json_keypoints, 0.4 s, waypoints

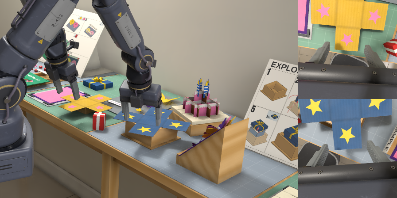R 489 -151 106, 27 24 -93, 67 -74 0, 87. L 391 189 88, 31 11 -95, 34 -94 0, 78. Camera -176 -1228 613, 51 80 -33, 85 -52 6
{"right": {"points": [456.9, -179.8, 218.0, 453.8, -111.1, 106.1, 525.2, -190.8, 106.3]}, "left": {"points": [354.1, 175.7, 201.4, 407.4, 142.7, 88.0, 374.5, 235.0, 88.0]}}

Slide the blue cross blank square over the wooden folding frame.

{"right": {"points": [463.9, -172.2, 169.1, 460.4, -103.9, 56.8, 531.3, -184.1, 56.9]}, "left": {"points": [354.4, 175.7, 201.3, 407.8, 142.8, 87.8, 374.7, 235.0, 87.8]}}
